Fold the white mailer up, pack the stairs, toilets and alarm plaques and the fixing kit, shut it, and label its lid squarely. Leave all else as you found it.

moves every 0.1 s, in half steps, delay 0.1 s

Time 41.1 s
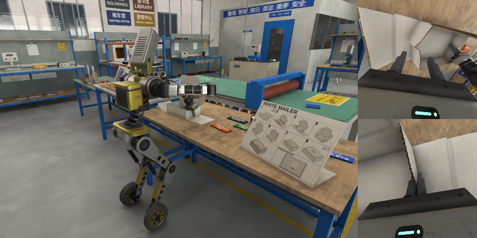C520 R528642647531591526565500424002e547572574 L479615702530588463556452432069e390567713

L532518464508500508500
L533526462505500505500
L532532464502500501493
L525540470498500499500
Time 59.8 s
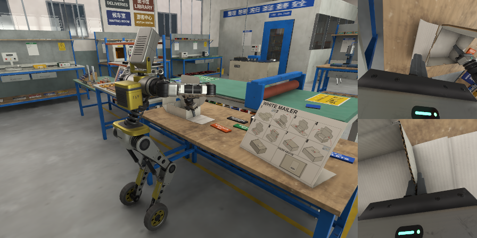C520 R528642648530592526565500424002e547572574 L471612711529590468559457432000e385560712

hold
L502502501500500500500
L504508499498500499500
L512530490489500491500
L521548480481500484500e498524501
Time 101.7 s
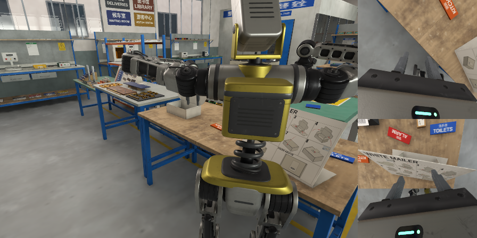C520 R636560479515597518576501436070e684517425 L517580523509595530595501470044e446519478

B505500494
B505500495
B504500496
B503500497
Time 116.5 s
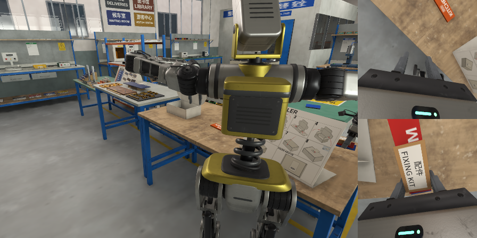C520 R704619479483597516569500573055e688539407 L521580527510595530595501467044e449519484

R441386498500488500500
R439386496501490502500
R439388496501490502500
R439388498501488502500
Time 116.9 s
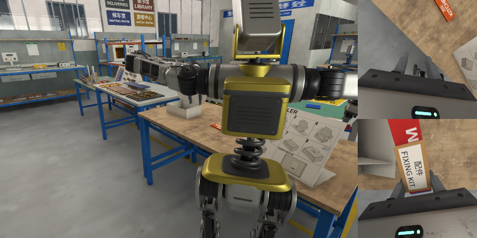C520 R691594478482597515562499578055e688534399 L521580527510595530595501467044e449519484

R437388499499488502500
R437388499499488502500
R437388499501488502500
R437390497501490502500
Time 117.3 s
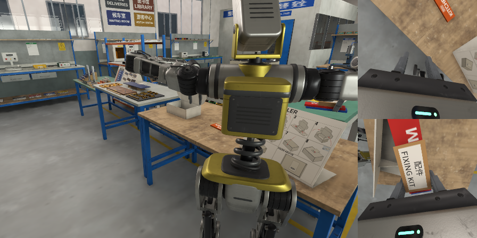C520 R680573478481597513556500583055e688532399 L521580527510595530595501467044e449519484

R432394496501490502500
R416410496501488502500e502478537 Le500502500
R398434497501488502500
R385472497501488502500
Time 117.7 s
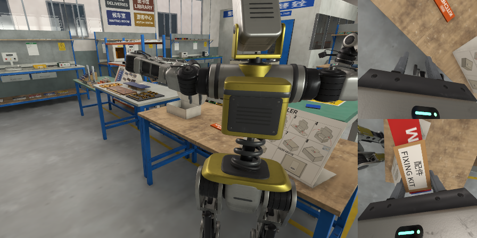C520 R663552477480597512549499587055e688529405 L521580527510595530595501467044e449519484

R378508494499488502500
R378526494499488502500
R378534494501488502500
R378536494501488504500e490488563
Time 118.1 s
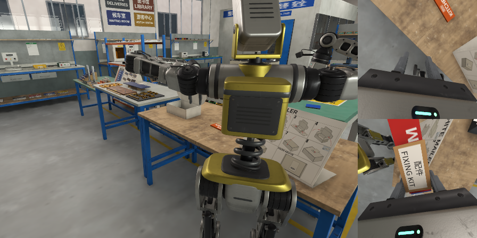C520 R633555475480597510540499592055e688527418 L521580527509595530595501467044e449520484

R386534494499490504500
R431520496
R475506499501496504500
R496500501501498504500
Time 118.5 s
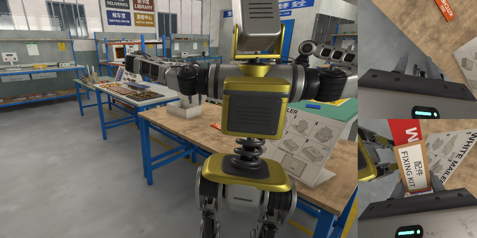C520 R618560474478597508536500593055e686525428 L520580527510595530595501467044e449520484

R500498500
hold
hold
hold
R501500502
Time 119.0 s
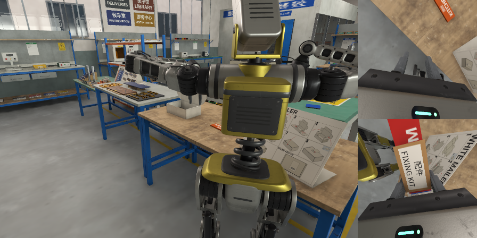C520 R618560474477597508535500594055e686525428 L521580527510595530595501467044e449520484

R499500502
hold
hold
hold
B498500504
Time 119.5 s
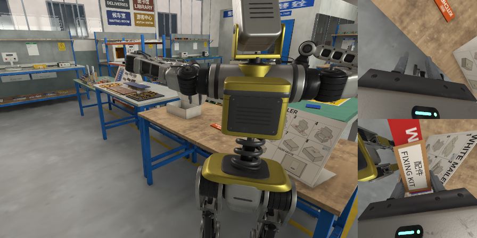C520 R617560474477597508535500594055e686525428 L521580527510595530595501467044e449520484

B493500515
B485500530
B477499544
L497498497 B470498556
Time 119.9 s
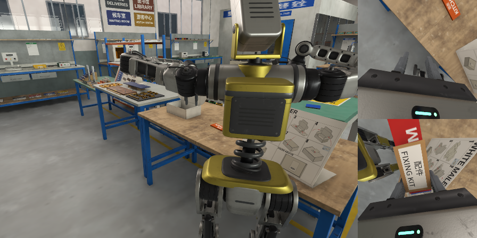C520 R611560474476597506527500596055e683525433 L510580518507595531597501476044e442520469

L497498497 B467498564
B465498568
R498498501 B465498568
B467498565
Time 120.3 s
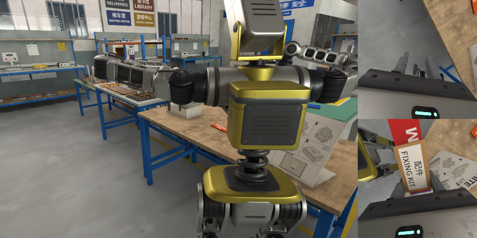C520 R596560469476597502509500600055e676525441 L489580494502595531600501493044e432520439

B471498558
B476499548
B482499534
L501502502 B490500519
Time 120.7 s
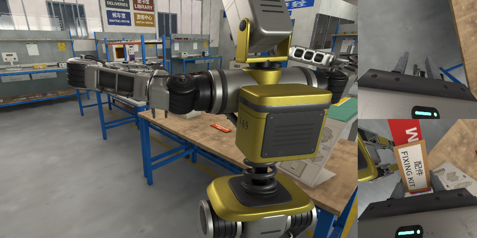C520 R584560462476597498493500600055e666525449 L474580469496595531599501510044e427520403

R502498501 B498500510
L501502504 B501500517
B501500534
B500500549
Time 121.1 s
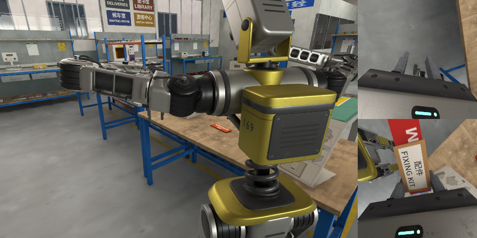C520 R578560463476597496485500599055e660525456 L468580462494595531598501517044e426520389

B500500555
L499500498 B499500551
B499500539
B500500521
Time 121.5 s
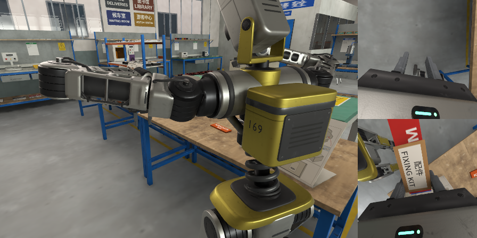C520 R565560465477597493471500596055e648525471 L457580447489595530595501532044e426520369

L501498502 B503500509
L501500504 B510500510
B520501519
B530501530
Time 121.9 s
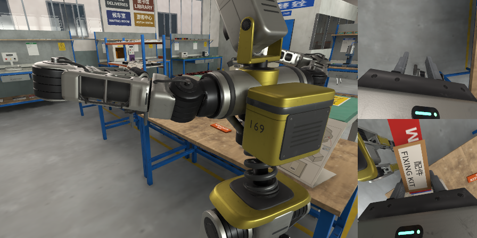C520 R562560468477597492468500595055e645525474 L454580447488595529594501535044e425520368

B539501541
B547502549
B553503556
R496500501 L498502499 B559503561
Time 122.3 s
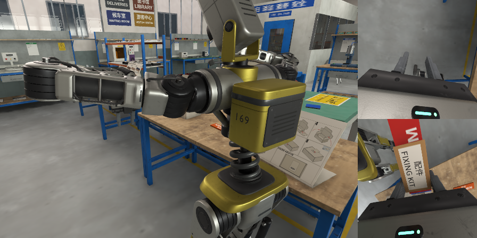C520 R542560485478597489455500589055e626525499 L438580449484595528588501547044e421520368

B563504565
B565504568
B566504569
B565504569
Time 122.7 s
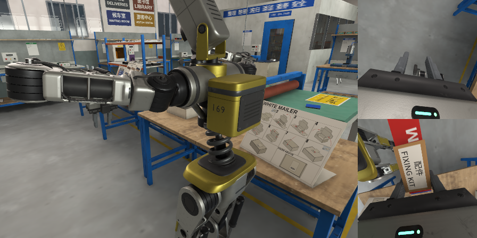C520 R507560505481597485438500578055e588525535 L412580449479595524577501564044e413520365

B563504567
B560504563
B555503558
B549503551
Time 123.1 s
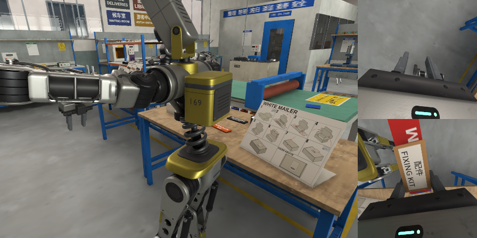C520 R469560517485597481423500564055e541525564 L388580443475595519562501578044e405520361

B542502544
B533501535
L502498499 B524500526
B515500515
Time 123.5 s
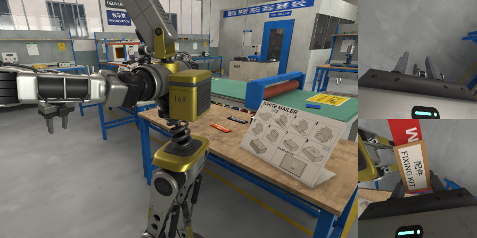C520 R443560521487597479415500553055e503525578 L373580436473595515551501586044e401520357

R504496501 L502498501 B507500504
B510500490
B523500474
B539499460
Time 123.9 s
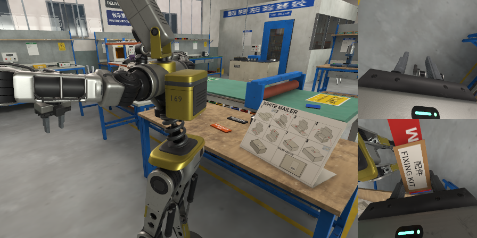C520 R442560523486597480416500554055e501525580 L370580440472595516552501585044e397520359

R493502504 L493504506 B550498450
B554497445
B552497445
R504498499 B546498452
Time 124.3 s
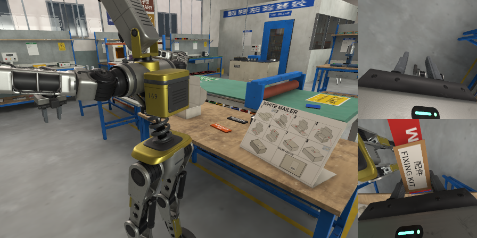C520 R435560542484597482426500567055e502525587 L350580471476595520565501576044e368520384

B535499464
B519499480
hold
R503496495
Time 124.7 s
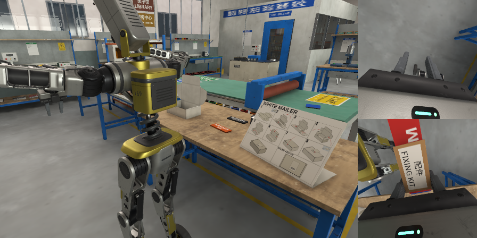C520 R432560554482597483432501574055e505525593 L341580491478595522572501570044e347520407

L501498496
hold
hold
hold
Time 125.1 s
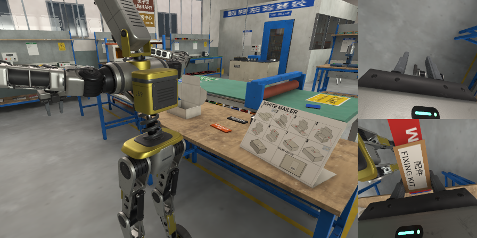C520 R432560553482597483432500573055e505525593 L342580490478595522571501570044e348520406

hold
hold
hold
B505500496
B514500488
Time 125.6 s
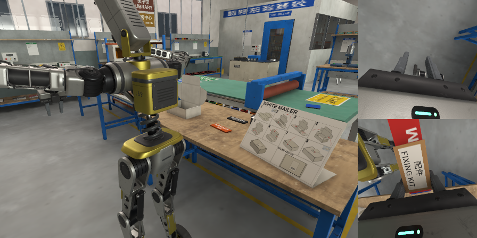C520 R432560553482597483432500573055e505525593 L342580490477595522571501570044e348520406

B525499479
L497502505 B536499470
B545499463
R501500502 B552498456
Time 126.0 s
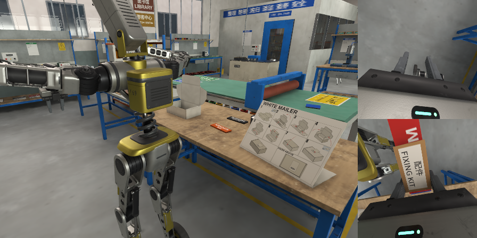C520 R430560561481597485437500577055e505525597 L336580504479595524576501565044e337520420

B558497451
B562497448
B564497446
B565497445
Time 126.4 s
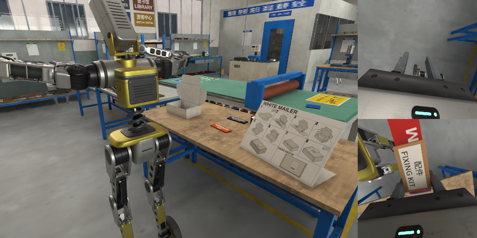C520 R427560583479597488449500586055e506525608 L325580541483595526584501554044e314520458

B564497446
B561497449
B555497453
B549498458
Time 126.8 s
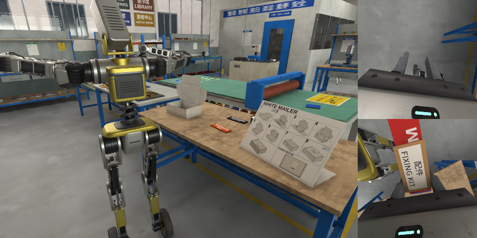C520 R426560609477597491464500593055e509525620 L319580583487595528592501539044e294520503

B541498464
B532499472
B522500481
R499496496 B512500490
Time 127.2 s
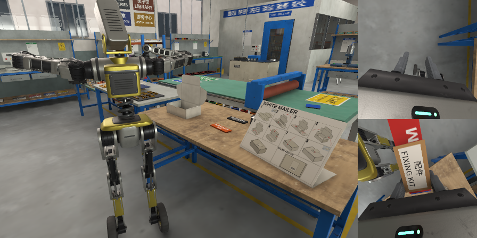C520 R429560627476597494475500597055e512525628 L320580614491595530596501527044e285520539

B504500496
B502500493
B504500483
L500500500 B508500473
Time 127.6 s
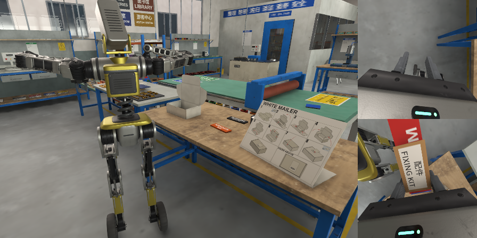C520 R431560628476597495478500597055e514525626 L321580618491595530597501525044e284520545

L501500502 B511500464
B513499456
R502498499 B515499449
L502500501 B517499443
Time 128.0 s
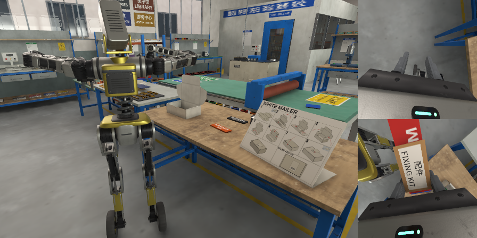C520 R438560630476597497488500599055e520525621 L328580631495595531599501515044e284520560

B518499437
B519499431
B521499427
B522499424
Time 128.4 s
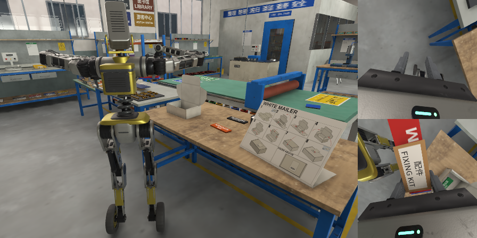C520 R455560631476597502510500600055e535525602 L348580657502595531600501493044e291519603

B522498422
B522498421
B522498421
B522499422
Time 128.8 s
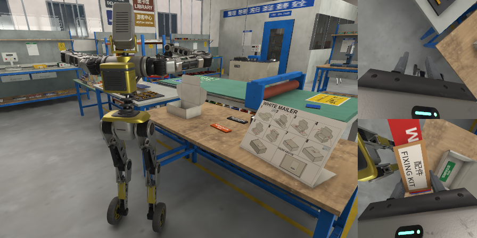C520 R471560629477597507531500595055e542525586 L372580677508595530596501472044e302519632

L500500500 B522499424
B521499427
B519498431
B518498437
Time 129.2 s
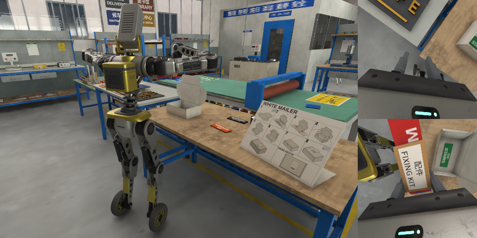C520 R488560623479597513552500585055e546525565 L403580693515595527587501450044e324519665

B517499443
B515500449
L498500501 B512500456
B510500464
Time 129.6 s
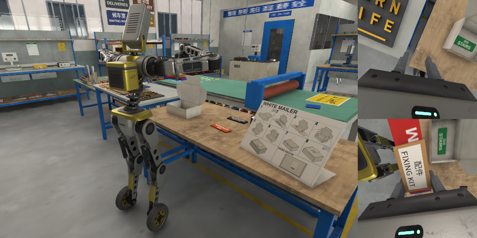C520 R500560616482597516567500574055e547525548 L429580700520595524576501435044e346519687

B507500473
L498500501 B505500482
R499498502 L496500499 B503500491
hold
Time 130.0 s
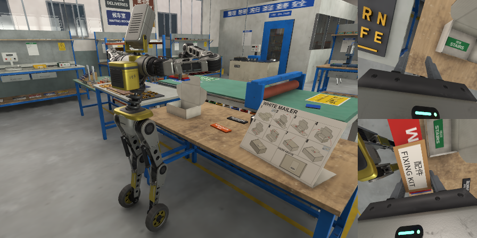C520 R505560612483597518573500568055e545525539 L442580702522595523570501429044e358520696

hold
hold
hold
R502504506 L505498503496496499517
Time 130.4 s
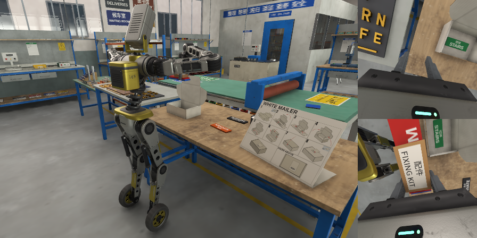C520 R505560612483597518573500568055e545525540 L442580702522595523570501428044e358520696

R505534534 L531490516474480495500
R509568564500502500500 L560480531452464491521
R511584578 L575476537442456491500
R510584580 L575476537439454496500
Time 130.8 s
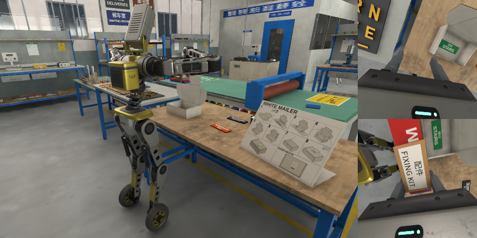C520 R506568619484597517574500567055e547528546 L449578705523597507579485441070e364518698

R509582578502502501500 L574474535438454503500
R511582578e497530563 L569476533443458505500
R512582580502502499500 L545484521466474503500
R512582580
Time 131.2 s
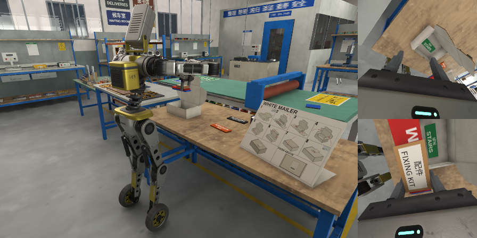C520 R508587636483597517575501566055e547536561 L465572713526592471593468483070e383517703

R509582576502502499500 L498498501499498498500
R509582578502504499500
R512582580
R510576574
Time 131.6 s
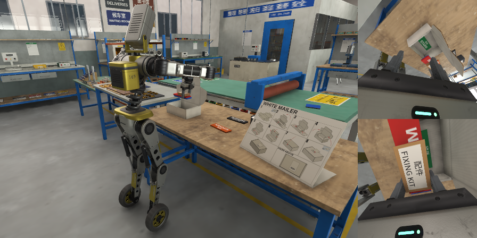C520 R511606654484597518576501565055e543545576 L467571714527591468594467488070e386518703

R506546544
R502512514
R501498502
hold
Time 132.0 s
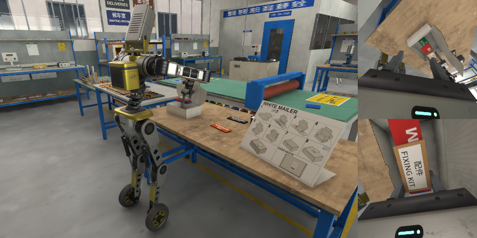C520 R512617664484597518576500565055e538551585 L467571714527591468594467488070e385518703

hold
hold
hold
L498500501
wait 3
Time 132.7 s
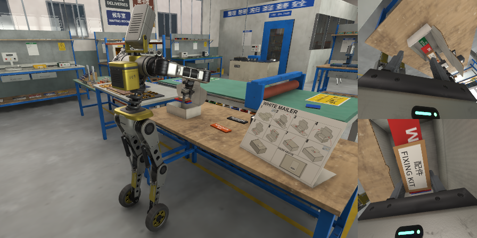C520 R512617664484597518576500565055e538551585 L466572714527591468594467488070e385518703

R500538500
R498578499e487532506
R497596497
R499588498
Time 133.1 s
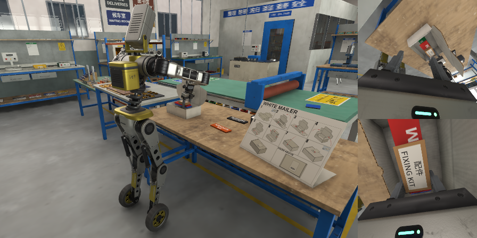C520 R512628664484597518576500565055e537555586 L467571714527591468594467488070e385518703

R499560498
R498530501500500500515
R500512500
hold
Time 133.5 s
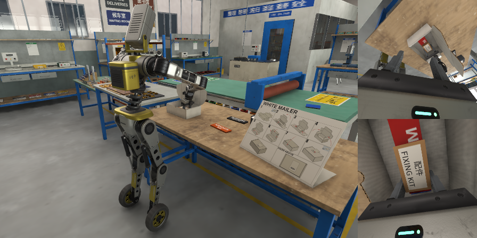C520 R512640664484597518576500565055e533562587 L466572714527591468594467488070e385518703

hold
hold
hold
hold
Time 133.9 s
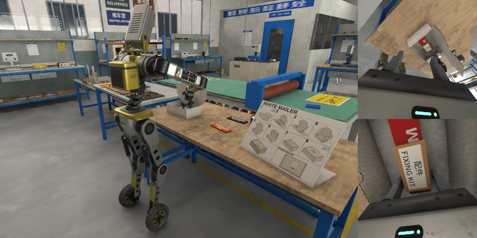C520 R512640664484597518576500565070e533562587 L466572714527591468594467488070e385518703

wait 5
R499502498
hold
hold
hold
R500456500 L498500499
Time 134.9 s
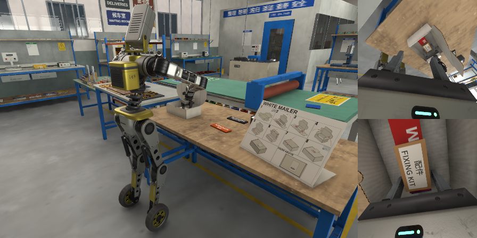C520 R512640663484597518576500565070e533562587 L466572714527591468594467488070e385518703

R500410500 L495500495500498500500
R500394500e525444493
R503400495501506502500
R520414476497540511500
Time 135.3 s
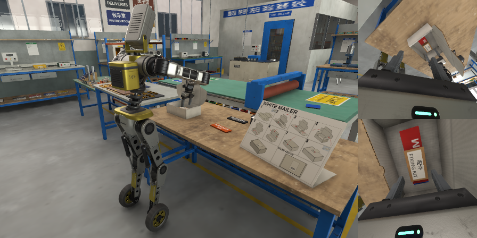C520 R512619663485597519577500563070e539551584 L466572714528591468594467489070e384518703

R537428452491576521500
R546432440489592526500
R546432440487594527500e525470418
R544434442485594529500e518468424
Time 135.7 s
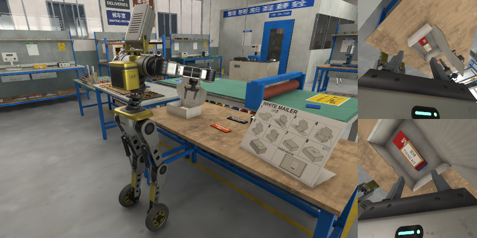C520 R520605653481596523598516512070e544547572 L466572713528591468594467489070e384518703

R546434442485592529500e513468426
R546434440486592531500e508468423
R546432440484592531500e502472427
R546432442482590532500e498476432
